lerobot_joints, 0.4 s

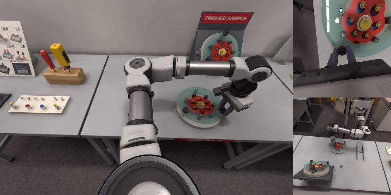R joints -13 91 83 110 87 96 150, 588 -316 66, -1 0 -100, 92 39 -1, 25. Torso joints 622. Base. Head 3 50. Camera 247 3 549, 64 3 -77, 5 -100 0
{"j1.pos": -12.7, "j2.pos": 90.7, "j3.pos": 83.5, "j4.pos": 109.6, "j5.pos": 86.8, "j6.pos": 95.6, "j7.pos": 150.1, "grip.pos": 23, "t1.pos": 622.4, "forward.pos": 0.0, "left.pos": 0.0, "turn_left.pos": 0.0, "pan.pos": 2.7, "tilt.pos": 50.4}

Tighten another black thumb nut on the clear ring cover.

{"j1.pos": -12.7, "j2.pos": 90.3, "j3.pos": 83.3, "j4.pos": 109.6, "j5.pos": 86.5, "j6.pos": 96.1, "j7.pos": 168.7, "grip.pos": 34, "t1.pos": 622.5, "forward.pos": 0.0, "left.pos": 0.0, "turn_left.pos": 0.0, "pan.pos": 2.6, "tilt.pos": 50.4}
